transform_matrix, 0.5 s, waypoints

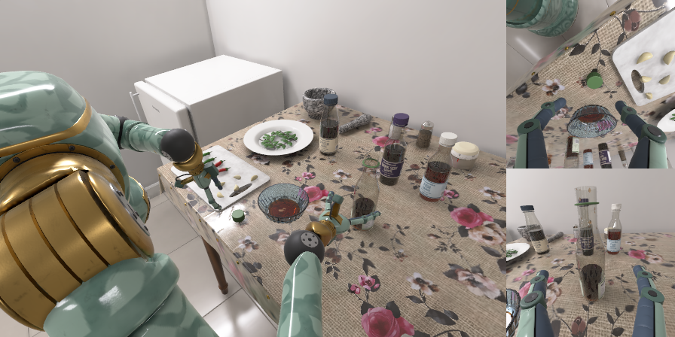R 466 -135 118, 98 17 -14, 17 -99 0, 83, tips 0 -50 96, 0 49 97. L 287 106 97, 31 -8 -95, 58 81 12, 51, tips 0 31 96, 0 -31 97. Camera 80 -385 542, 44 68 -58, 79 -60 -11
right matrix: 0.140 0.171 0.975 0.466 0.023 -0.985 0.169 -0.135 0.990 -0.002 -0.142 0.118; gripper: 0.083; thumb: 0.000 -0.050 0.096; index: 0.000 0.049 0.097
left matrix: -0.754 0.576 0.314 0.287 0.584 0.808 -0.079 0.106 -0.299 0.124 -0.946 0.097; gripper: 0.051; thumb: 0.000 0.031 0.096; index: 0.000 -0.031 0.097

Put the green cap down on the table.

right matrix: 0.138 0.170 0.976 0.466 0.021 -0.985 0.169 -0.135 0.990 -0.002 -0.140 0.118; index: 0.000 0.050 0.097
left matrix: -0.753 0.576 0.319 0.284 0.585 0.807 -0.078 0.106 -0.303 0.128 -0.945 0.099; thumb: 0.000 0.032 0.096
